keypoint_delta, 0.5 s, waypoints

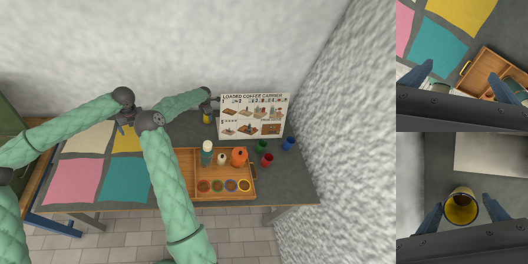R 96 1014 857, 19 98 8, 38 0 -92, 77. L -274 775 557, 0 100 0, 94 0 34, 110. Base. Camera 1902, 2 82 58, 100 -3 0

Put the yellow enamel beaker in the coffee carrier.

R500501501517499459483499540 L500500500 B500500500
